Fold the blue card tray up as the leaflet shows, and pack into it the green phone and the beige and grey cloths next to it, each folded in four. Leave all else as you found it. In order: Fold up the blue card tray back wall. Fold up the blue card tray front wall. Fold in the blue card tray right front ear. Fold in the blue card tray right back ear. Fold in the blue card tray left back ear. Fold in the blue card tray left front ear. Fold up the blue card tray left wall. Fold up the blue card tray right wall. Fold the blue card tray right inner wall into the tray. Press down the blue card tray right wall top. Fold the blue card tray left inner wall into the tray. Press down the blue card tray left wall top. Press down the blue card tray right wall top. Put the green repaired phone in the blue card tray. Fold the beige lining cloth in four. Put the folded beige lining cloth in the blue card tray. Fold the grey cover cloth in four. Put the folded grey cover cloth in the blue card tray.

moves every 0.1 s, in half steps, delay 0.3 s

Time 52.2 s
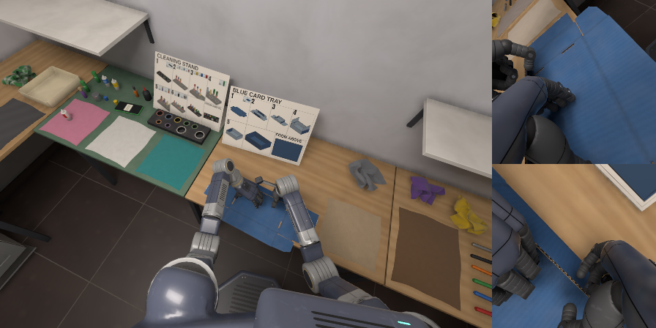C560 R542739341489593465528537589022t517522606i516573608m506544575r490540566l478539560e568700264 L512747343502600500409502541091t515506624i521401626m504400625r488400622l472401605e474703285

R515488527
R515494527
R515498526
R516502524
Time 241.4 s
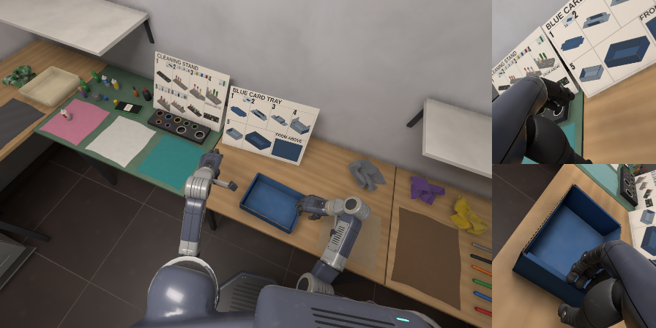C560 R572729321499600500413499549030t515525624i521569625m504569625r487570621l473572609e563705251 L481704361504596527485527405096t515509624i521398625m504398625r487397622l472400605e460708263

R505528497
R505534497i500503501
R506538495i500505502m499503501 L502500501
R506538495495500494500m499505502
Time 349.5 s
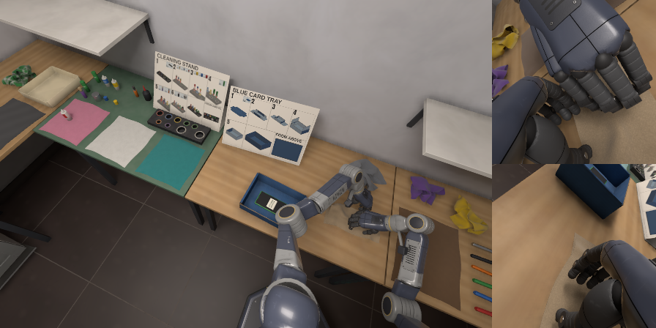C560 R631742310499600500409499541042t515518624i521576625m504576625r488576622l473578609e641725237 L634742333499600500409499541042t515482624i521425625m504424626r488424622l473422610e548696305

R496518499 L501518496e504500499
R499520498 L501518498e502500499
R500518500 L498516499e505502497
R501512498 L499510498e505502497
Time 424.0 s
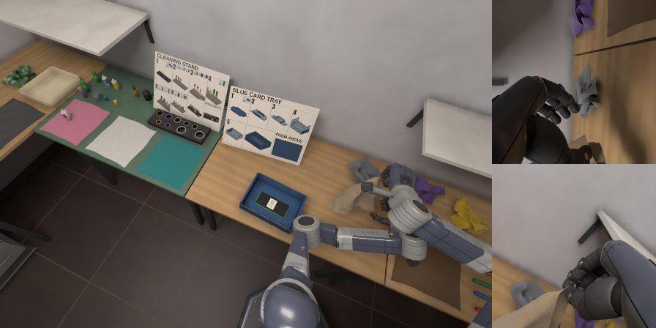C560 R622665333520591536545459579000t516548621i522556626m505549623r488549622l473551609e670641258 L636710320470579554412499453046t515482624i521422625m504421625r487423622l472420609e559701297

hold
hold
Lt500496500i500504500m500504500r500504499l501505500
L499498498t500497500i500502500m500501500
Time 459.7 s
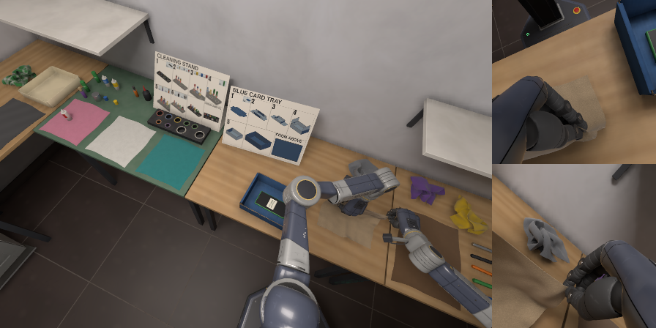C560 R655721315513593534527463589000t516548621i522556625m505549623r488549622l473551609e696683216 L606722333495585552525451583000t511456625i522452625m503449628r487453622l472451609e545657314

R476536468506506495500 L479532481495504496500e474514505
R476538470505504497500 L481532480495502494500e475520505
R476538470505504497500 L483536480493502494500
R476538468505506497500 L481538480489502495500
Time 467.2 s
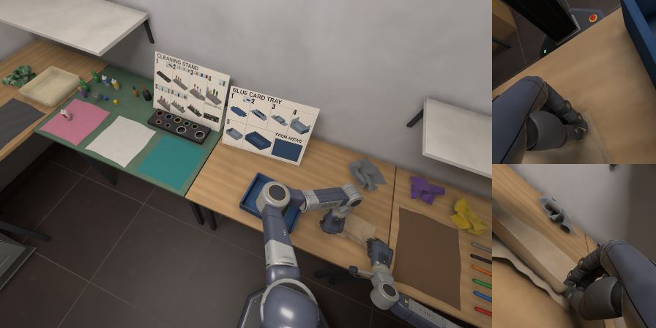C560 R641746294523588541534453582000t515548621i521556625m504550623r488550622l473552609e686704208 L596746319509594534524465591000t511456625i521451625m503449627r487453622l472450609e528672315

R497496495t500484501i499511499m500516501r500511500l499511500 L497496495t505515499i499484500m501489498r501493499l501489499
R497494495t500497500i499504500m500506500r500503500l500504500 L498494493t501505500i500496500m500498499r500498499l500498500
R498490493t500492500i500507500m500507500r500508500l500508500 L497486489500494500500t499509500i500491500m500491500r500491500l500492500
R497482491t500496500i500502500m500501500r500504500 L498476487500488500500t499504500i500497500m500496500
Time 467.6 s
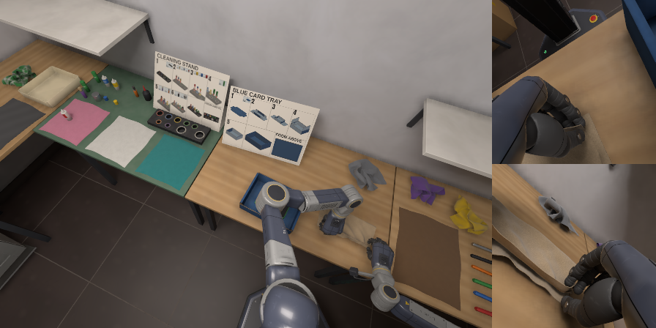C560 R641745293523588541534453582016t515531624i521563625m504562625r488562622l473563609e687704207 L595745318509594534524465591005t515463624i521444625m504443625r487443622l472441609e528672316

R495472488t500494500i500504500m500504500r500506500l500506500 L498468487500482500500t499510500i500490500m500489500r500487500l500488500
R496464486500498500500t500497500 L498464487498474499500t500503500i500497500m500497500r500496500l500496500e491484502
R497462489498492499500l500503500 L501466490494470498500t500508500i500492500m500492500r500492500l500492500e489486501
R502464494496486501500t500498500i500502500m500502500r500502500l500502500 L503472497493468496500t500503500i500497500m500497500r500497500l500497500e485494500
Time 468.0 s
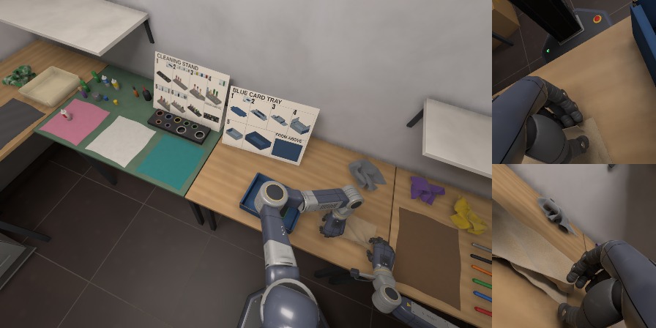C560 R641742292523588541534453582031t515524624i521570625m504570625r488570622l473572609e687704207 L595741316507594534518465592023t515472624i521434625m504435625r487435622l472433609e526670316

R505466497493484502500m500501500r500501500 L504476499491466495500t500507500i500493500m500493500r500493500l500493500
R506464500491482502500m500501500 L506476500491466495500t500503500i500497500m500497500r500497500l500497500
R506464500491480502500 L508478500491466495500t500506500i500495500m500494500r500494500l500494500
R508466500493480502500r500501500l500501500e529428486 L508480500491466495500m500497500r500497500l500497500
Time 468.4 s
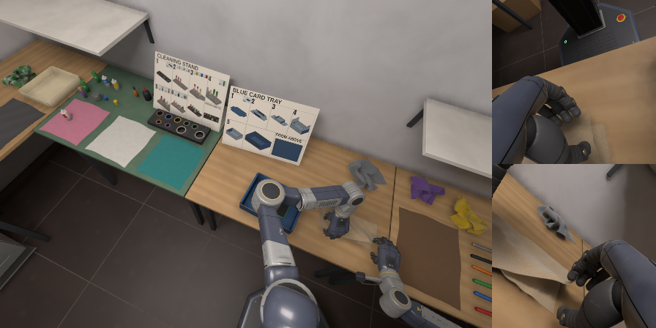C560 R640736290520589541529455584036t515521624i521572625m504573625r488573622l473575609e690699205 L595735314501595532499468595036t515478624i521427625m504427625r487427622l472425609e523668316

R511466503493480502500e526424485 L511484499489466495500t500505500i500496500m500495500r500495500l500495500
R517466507491480502500e520422483 L513484500492466493500i500497500
R519470508491480502500e518416480 L516486501492466493500t500504500i500496500m500496500r500496500l500496500
R520472508493480502500t500499500i500501500m500501500e512410483 L518486501491466495500t500504500m500497500r500497500
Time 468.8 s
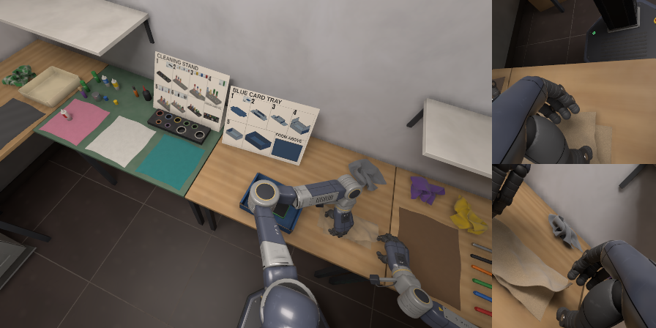C560 R642727290512592537515461591038t515520624i521573625m504573625r488574622l473576609e698681201 L597730314497597523470477592048t515485624i521422625m504421625r487421622l472419610e519669315

R524474509493482504500 L520488504491466495500i500497500m500497500r500497500l501498500
R526476512493482504500 L522488504491466495500t500503500i500497500m500497500r500497500l501497500e496502499
R526480516493480502500 L522490504491466495500e496502499
R526482518493482502500e489418507 L521492506491470495500e496502499
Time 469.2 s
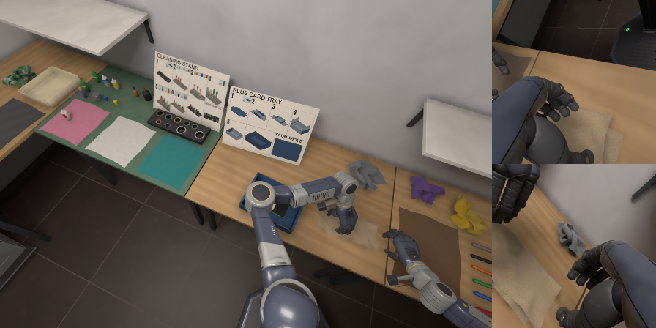C560 R646722292507594533503467594039t515520624i521574625m504574625r488575622l473576609e700667198 L600728314496599517448484584056t515488624i521418625m504418625r487417622l472415610e518670315

R516488511496490501500e496472499 L511496503495482496500l500499500
R503494503e506526487 L502498501l499498499
Re507554485
Re507560483
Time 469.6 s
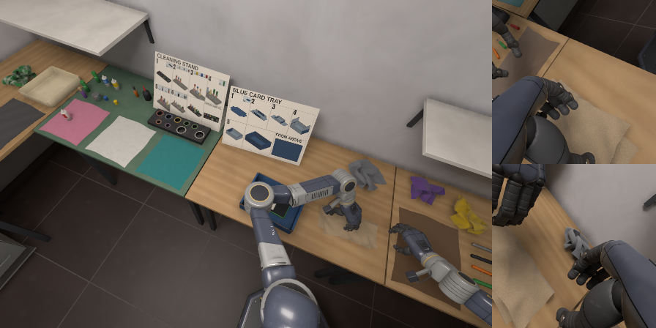C560 R652717295500596528490473596040t515520624i521574625m504574625r488575622l473576609e699646198 L606726315496600508428491569061t515491624i521415625m504415625r487415622l473412609e517671315

Re505562483 Ll499498499
R502498501500498500500e501548490 L502498501501496498500t500501500i500499500m500499500r500499500l500498499
R516496511496490501500e498486506 L513498504497484497500
R527490523493482502500e497434522 L522496509493472496500t500502500i500498500m500499500r500498500
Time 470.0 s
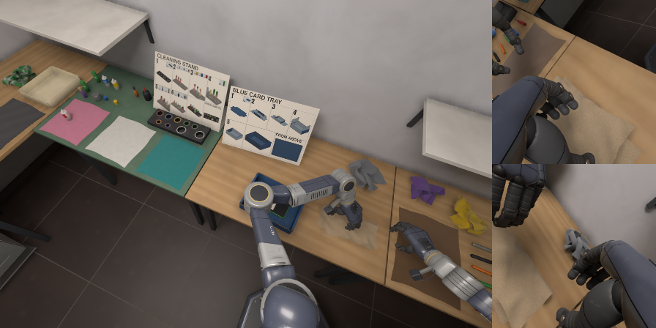C560 R653717296500596527488473596040t515520624i521574625m504574625r488575622l473576609e700659193 L606725316496600508426492567061t515491624i521415625m504415625r487414622l473413610e516670315

R531490528493482502500e495424530 L526498512491470495500i500499500r500499500l499497499
R531490528494486500500e495448530 L524500511493474496500l499497499
R525492522496490501500e497480522 L519498506495480496500
R514496515498492501500e500502515 L512498502497486497500
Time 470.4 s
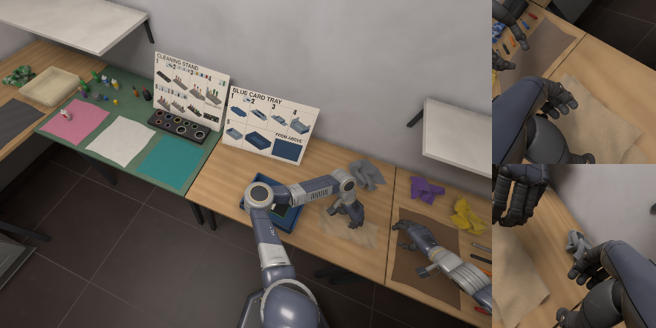C560 R657716299497597524480476595040t515520624i521574625m504574625r488575622l473576609e700650196 L610725317498600504417496556064t515492624i521414625m504414625r487413622l473414610e517672315

Re502508507
hold
L496500499500500500500
hold
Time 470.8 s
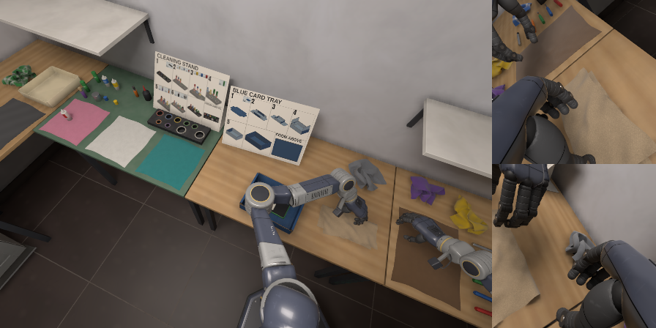C560 R662715303495598520474479594040t515520624i521574625m504574625r488575622l473576609e699647199 L614725318499600500411500545064t515493624i521414625m504414625r487413622l473415610e517672315

hold
Lt500498500i500501500m500501500r500501500l499495499
L495498494504500499500t500495500i500505500m500505500r500505500l499499499
L490500493511498499500t500491500i500509500m500509500r500509500l499504499
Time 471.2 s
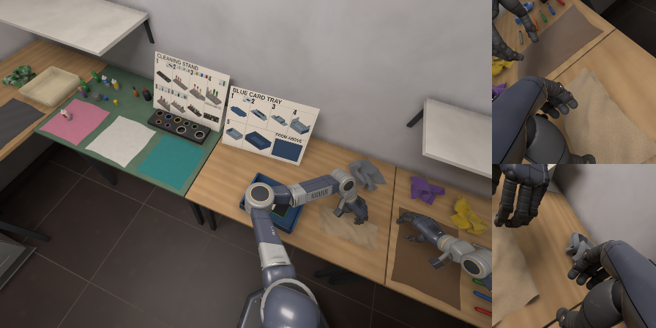C560 R662715304495598520473479594040t515520624i521574625m504574625r488575622l473576609e699648199 L614725319500600499410500544064t515493624i521414625m504414625r487413622l473415610e517672315

L480506490519496499500t500487500i500512500m500512500r500512500l500508499
L472514488525496499500t500488500i500512500m500512500r500512500
L465522483530496499500t500490500i500512500m500512500r500512500l500508499
L462530480532496497500t500498500i500505500m500505500r500505500l500504500e457478491
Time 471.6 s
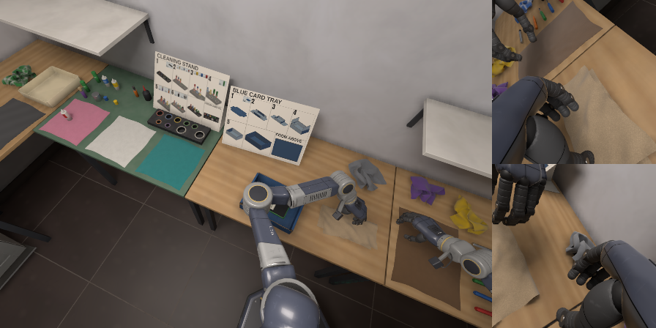C560 R662715304494598520473479594040t515520624i521574625m504574625r488575622l473576609e699648199 L612726318500600507410497542048t515485624i521422625m504422625r487421622l473419610e514671314

L461538476534496498500t500498500i500505500m500505500r500505500l500505500
L462542474532496499500t500497500i500505500m500505500r500505500l500505500
L466542475525496499500
L471542479520498498500t500496500i500506500m500505500r500505500l500505500
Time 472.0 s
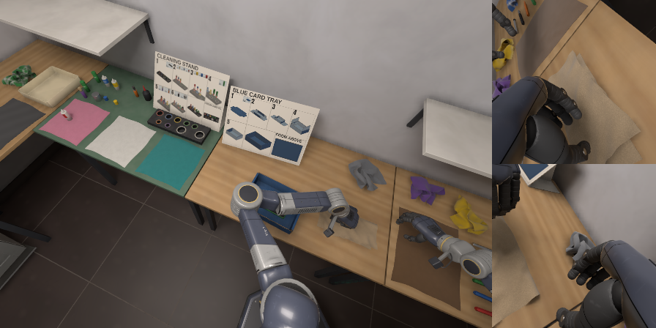C560 R662715304494598520473479594040t515520624i521574625m504574625r488575622l473576609e699648199 L605731315500596528408489538030t515477624i521432625m504432625r487431622l473426609e507667313

L477536485t500496500i500506500m500505500r500505500l500505500
L484530489t500496500i500506500m500505500r500505500l500505500
L492522493t500495500i500506500m500505500r500506500l500505500
L497516497t500495500i500506500m500505500r500506500l500505500
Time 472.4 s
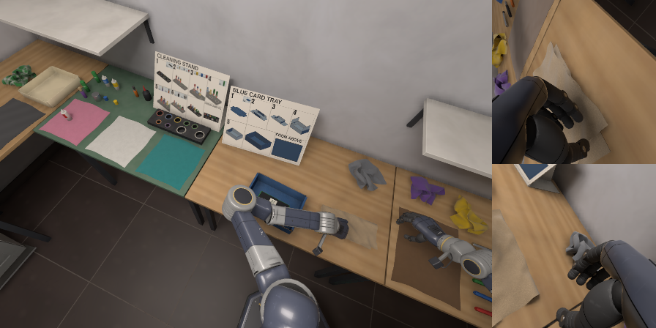C560 R662715304495598520473479594040t515520624i521574625m504574625r488575622l473576609e699648199 L598741311501590544407484534020t515473624i521438626m504438625r487437622l473431609e501669311

L500514500t500495500i500506500m500505500r500506500l500505500
L501512498t500495500i500505500m500505500r500506500l500505500
L499506498t500495500i500504499m500505500r500505500l500505500
Lt500495500i500505499m500505500r500506500l500505500
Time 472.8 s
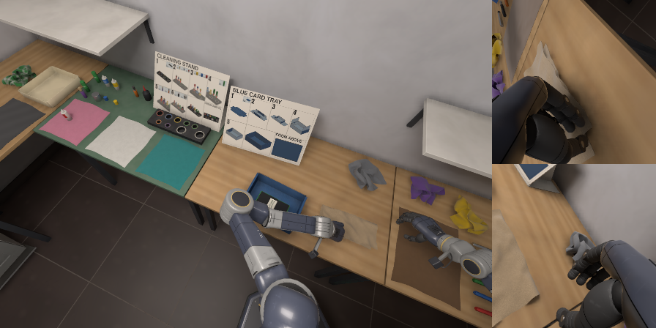C560 R662715304495598520473479594040t515520624i521574625m504574625r488575622l473576609e699648199 L597745310501590545407484534008t515468624i521445626m504444625r487444622l473438609e499673309

Lt500495500i500504499m500505500l500505500
Lt500495500m500504500l500505500
Lt500494500l500505500
Lt500493499l500505500
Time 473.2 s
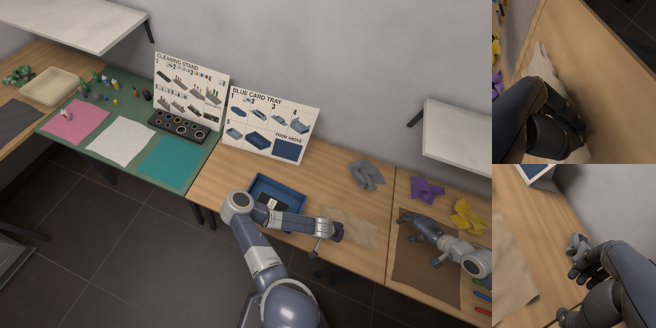C560 R662715304495598520473479594040t515520624i521574625m504574625r488575622l473576609e699648199 L597747310501590545407484534000t515463625i521451625m504450626r487451622l472444609e500674309

Lt500492499
Lt501494498
Lt501490496i500504498m501503498
L496500499t502485494i499508497m501504497
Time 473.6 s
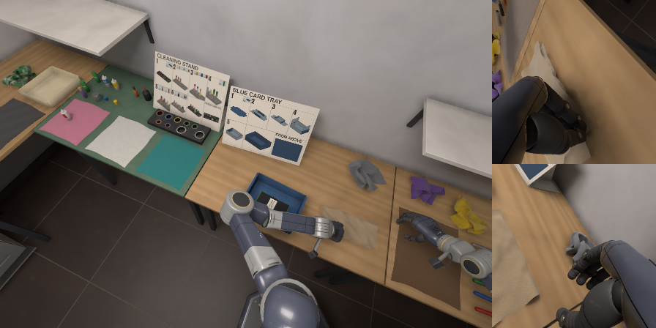C560 R662715304495598520473479594040t515520624i521574625m504574625r488575622l473576609e699648199 L597747310501590545407484534000t514461626i521451625m504453626r487453622l472451609e500674309

L493500502t502481493i499510496m501505497
L490500505
L487500509e492490498
L484500510e492486498
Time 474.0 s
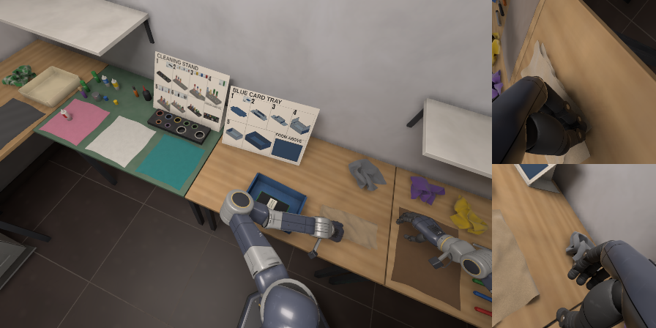C560 R662715304495598520473479594040t515520624i521574625m504574625r488575622l473576609e699648199 L597747310501590544407484534000t514459625i521452625m504453625r487453622l472451609e499674309

L486500512e492488498
L488500513e492492498
L489500516e494492498
L491500516e498492499
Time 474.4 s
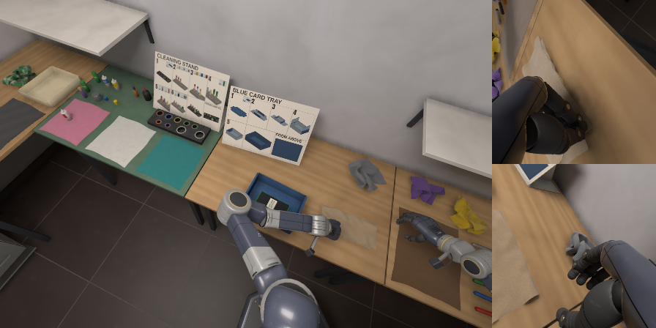C560 R662715304495598520473479594040t515520624i521574625m504574625r488575622l473576609e699648199 L594747312501590544407484534000t514458625i522452625m505453625r487453622l472451609e497672308

L493500515e498488501
L495500509
L496502505
L497502503
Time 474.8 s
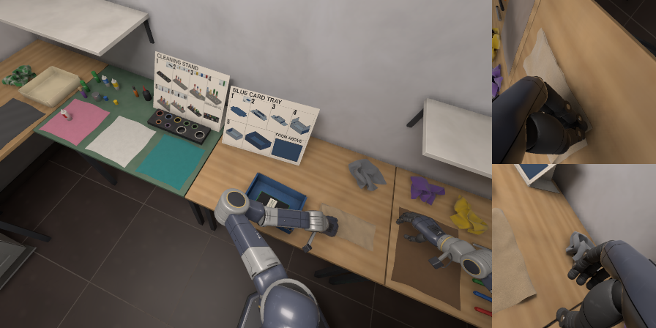C560 R662715304495598520473479594040t515520624i521574625m504574625r488575622l473576609e699648199 L592747316501590544407484534000t514458625i522452625m505453625r487453622l472451609e496670308

hold
L498492501t502486494i498506497m500502498r500498500l500498500
L498478499t501492497i499502499m500499499r500497500l500497500
L499466498496500501500t501506499i499492500m500490499r500488500l500490500
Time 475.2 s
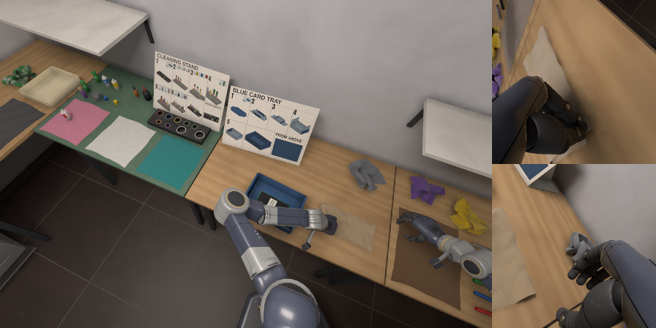C560 R662715303495598520473479594040t515520624i521574625m504574625r488575622l473576609e699648199 L592747317501590544407484534000t514458625i522452625m505453625r487453622l472451609e495669308

L498460499491500502500t501504500i500496500m500496500r500494500l500494500
L506458502484500499500t500509500i499489500m500492500r501493499l500489500
L513460504477502499500t500505501i499493501r500497500l500496500
L522462504475502501500t500510500i499489500m500488500r500489500l500492500e522492511
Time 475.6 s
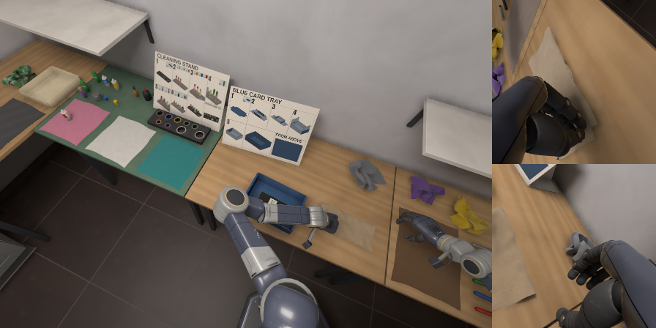C560 R662715304495598520473479594040t515520624i521574625m504574625r488575622l473576609e699648199 L591740317500591541407484534000t515461624i522447625m504446625r487444622l472444609e495663308

L530464503472502502500t500505500i500495500m500493500r500495500l500498500e531500516
L539468501473502500500t500509500i500492500m500490501r500491500l500492500
L546472499475502501500t500502500i500498500m500497500r500498500l500496500
L546480499477502501500t500509500i500492500m500491500r500490500l501490500
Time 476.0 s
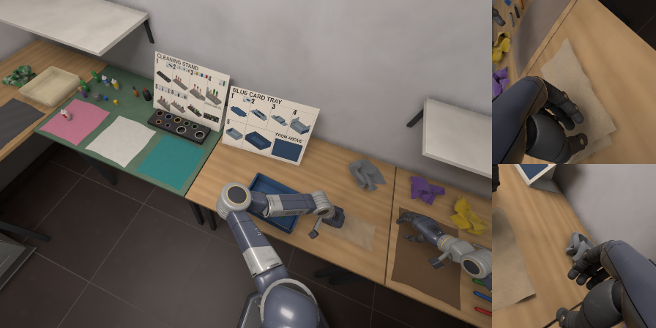C560 R662715304495598520473479594040t515520624i521574625m504574625r488575622l473576609e699648199 L595733317500596526408490537016t515468624i521437626m504438625r487438622l472437609e497661309

L546486501479502500500t500501500i500498500m500497500r500498500l500497500
L537492501484500499500t500509500i500492500m500492500r500491500l500490500
L525498499487500500500t500515500i500486500m500486500r500487500l500485500
L513498500494500500500t500517500i500484500m500485500
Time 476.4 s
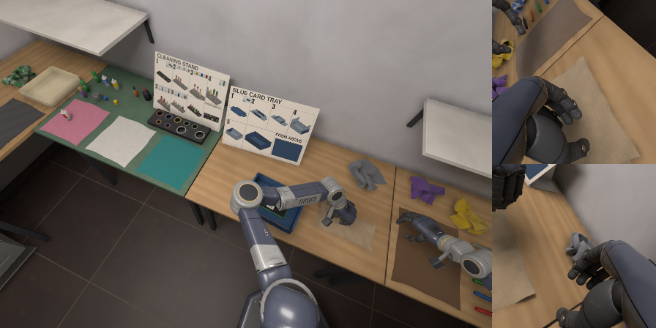C560 R662715304495598520473479594040t515520624i521574625m504574625r488575622l473576609e699648199 L605728317500600507409497541030t515475624i521430626m504430625r487430622l472429609e506664313

Lr500488500
L499500498r500494500l501498500
Ll500498500
Ll500498500
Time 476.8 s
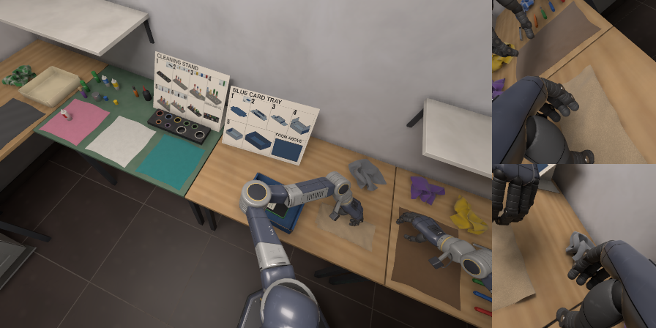C560 R662715304495598520473479594040t515520624i521574625m504574625r488575622l473576609e699648199 L611727317500600499409500541062t515492624i521414626m504415625r487416622l472413610e513668314

hold
L500502500e504494501
L504508499
L511516499t500499500i500501500
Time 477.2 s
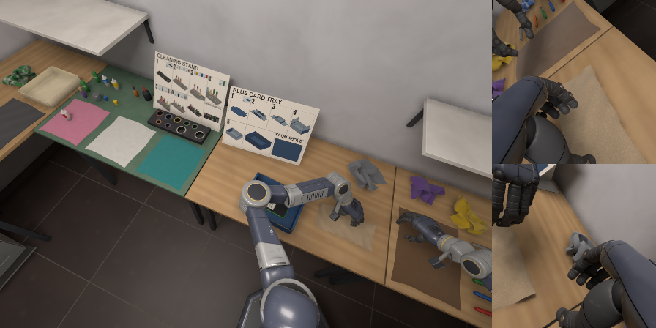C560 R662715304495598520473479594040t515520624i521574625m504574625r488575622l473576609e699648199 L611728317500600500409500541065t515493624i521413626m504414625r487413622l472411609e513668314

L519526499
L525534499500502500500t500498500i500499500m500501500r500501500l500501500
L526540495t500499500i500501500l500499499
L526542495t500498500i500500499l500501500
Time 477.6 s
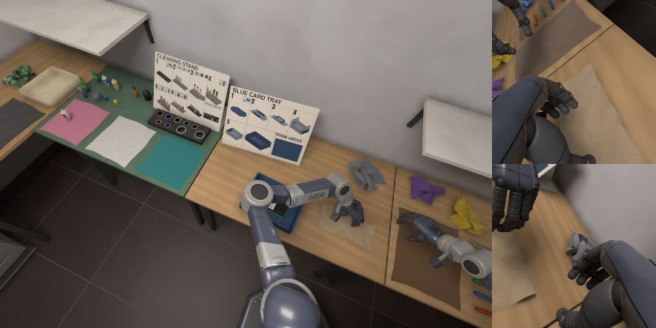C560 R662715304495598520473479594040t515520624i521574625m504574625r488575622l473576609e699648199 L613731317500600499409500541065t515493624i521414626m504414625r487413622l472411609e516669315

L528538498t500499500i500501500e534518500
L523532499
L517522499501502498500
L509516498
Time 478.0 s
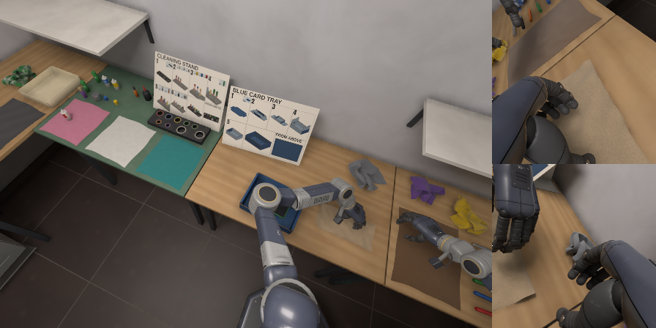C560 R662715304495598520473479594040t515520624i521574625m504574625r488575622l473576609e699648199 L620740317499600499409500542062t515491624i521414625m504414625r487414622l472412609e524674315

L502514499
L499516498
L497516497
L498512499
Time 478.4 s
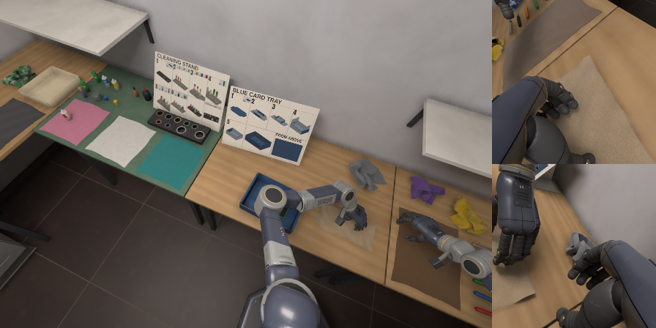C560 R662715304495598520473479594040t515520624i521574625m504574625r488575622l473576609e699648199 L623745317500600499409500542062t515491624i521414626m504414625r487414622l472412609e527677314

L498506499
Lt500501500
hold
hold
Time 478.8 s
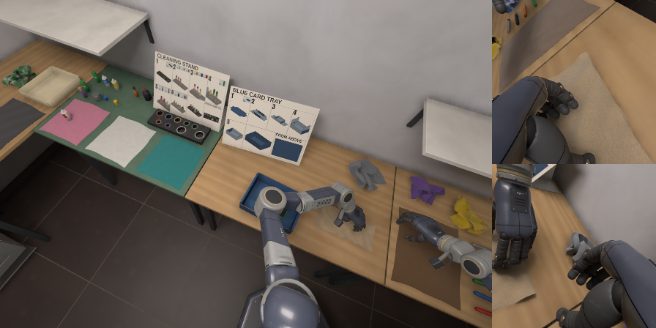C560 R662715303495598520473479594040t515520624i521574625m504574625r488575622l473576609e699648199 L623747317500600499409501542062t515491624i521414626m504415625r487414622l472412609e527679314

Lt500499500i500499499r500504500l500504500
Lt500493500i500502500m500501500r500505500l500505500
Lt501487500i500505500m500503500r500505500
Lt501482499i500508500m500505500r500503500l500502500
Lt501484498i500508499m500506499r500503500l500502500
Lt501487497i500509499m500507499r500505500l500505500
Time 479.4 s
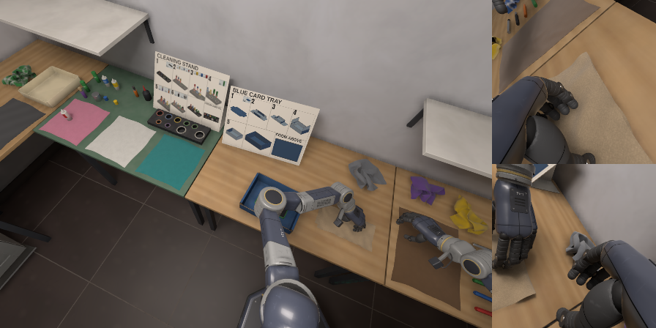C560 R662715303495598520473479594040t515520624i521574625m504574625r488575622l473576609e699648199 L623747317500600499409501542060t515490624i521415625m504415625r487418622l473417609e527679314

Lt501490498i500509499m500508500r500507500l500507500
R498498499 Lt500494499i500508500r500507500l500506500
Lt500495500i500507500m500505500r500506500l500505500
Lt500496500i500506500m500505500r500505500l500505500
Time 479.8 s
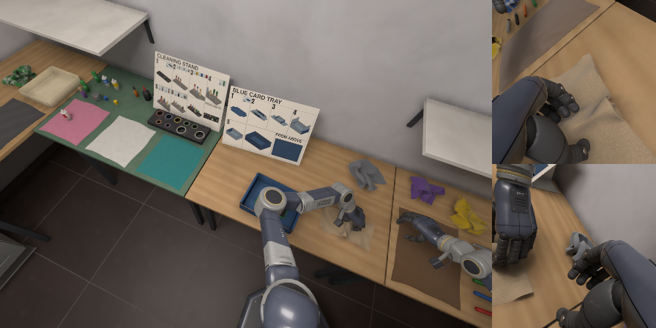C560 R662715304494598520473479594040t515520624i521574625m504574625r488575622l473576609e699648199 L623747317500600499409501542034t516472622i521423625m504422624r487422622l473421609e527679314

Lt500495499i500506499m500505500r500505500l500505500
Lt500495499i500506499m500505500r500505500l500505500
Lt500495499i500506499m500504500r500504500l500504500
Lm500503500r500503500l500503500
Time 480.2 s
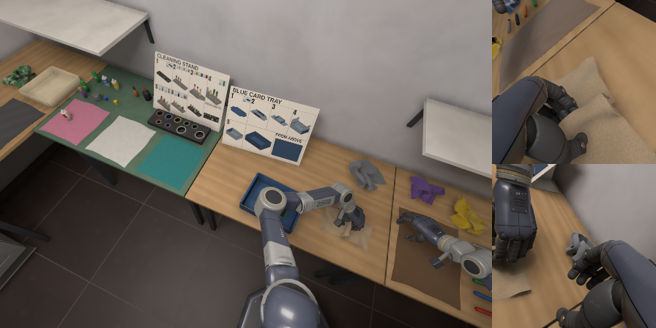C560 R662715304495598520473479594040t515520624i521574625m504574625r488575622l473576609e699648199 L623747317501600499409501542022t516466622i521430625m504428624r487429622l472427609e527679314

Lt500496500i500504500m500503500r500503500l500503500
Lt500496499m500503500r500503500l500503500
Li500503500m500503500r500503500l500503500
Lt500496499i500503500m500504500r500503500l500503500
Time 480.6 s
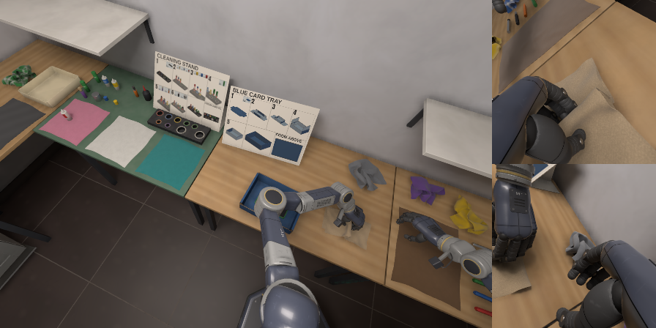C560 R662715304495598520473479594040t515520624i521574625m504574625r488575622l473576609e699648199 L623748317500600499409501542011t516461621i521437624m505434624r487435622l472433609e527679314

hold
Li499503500r500502500l500502500
Lt500496499i499504499m500502500r500502500l500503500
Lm500502500r500502500
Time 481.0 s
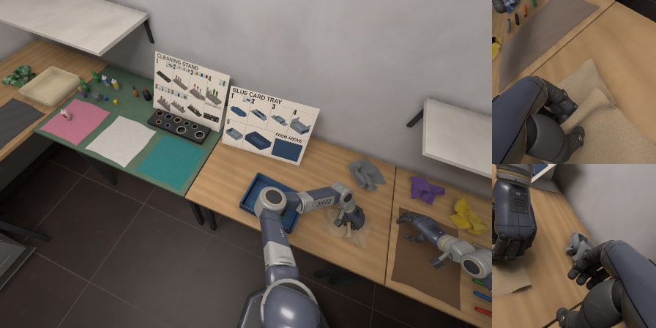C560 R662715304494598520473479594040t515520624i521574625m504574625r488575622l473576609e699648199 L623748317500600499409501542005t516458620i521439624m505437624r487438622l472436609e527679314

Li500504499m500502500r500502500
Lt501496499m500502500
Lt501495499r500501500l500501500
Li500504499m500502500r500501500
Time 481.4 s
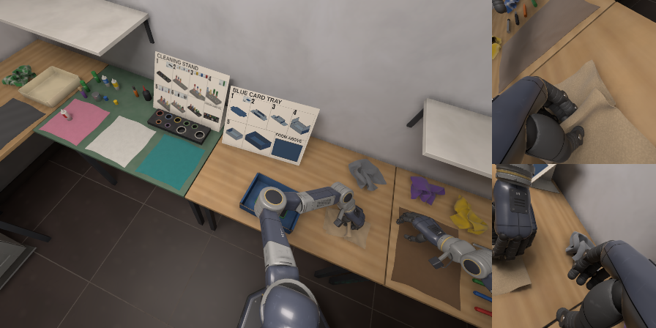C560 R662715304495598520473479594040t515520624i521574625m504574625r488575622l473576609e699648199 L623748317500600499409501542002t516457621i521441624m505440624r487442622l472440609e527679314

Li500505499m500503500r500502500l500501500
Lt500495498m500503499l500501500
Lt500494498l500502500
Li500506498m500503499r500501500
Lt501492497i500507498
L497502497t501490497i500508498m500504499
L497500497t501490496
Lt501489496r500501500
L497500497i499509497m500505498r500502500l500501500
hold
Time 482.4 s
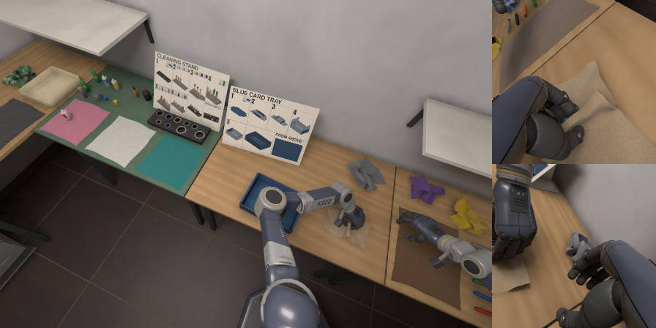C560 R662715304494598520473479594040t515520624i521574625m504574625r488575622l473576609e699648199 L623747317500600499409500542000t516456622i521441625m504442625r487444622l472442609e527679314

L498498499t501489495
L498490499
L498478499
L498462499e498472506
L498448499e502466507
L498436499e498466506
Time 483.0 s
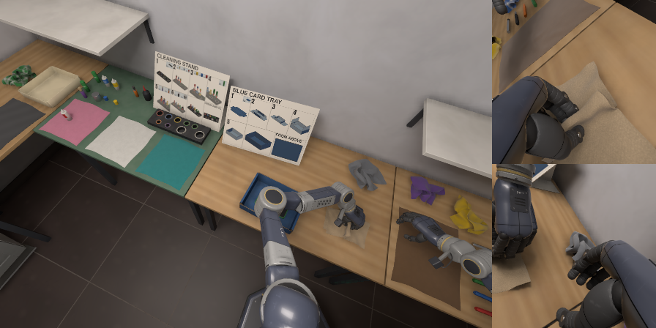C560 R662715304494598520473479594040t515520624i521574625m504574625r488575622l473576609e699648199 L623747317500600499409500542000t516456622i521441625m504442625r487446622l472443609e527678314

L496430499e496466505
L492430500500502500500e493464504
L485430500
L481436501499502502500
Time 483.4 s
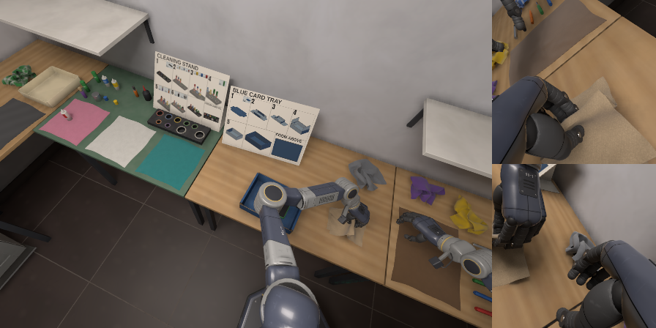C560 R662715304495598520473479594040t515520624i521574625m504574625r488575622l473576609e699648199 L623736317500600499409500543000t516456622i521441625m504442625r487446622l472443609e526672315

L477442501
L467446505500502500500e475474499
Re499500504 L460446507e468472497
L450448512500502500500e462474493
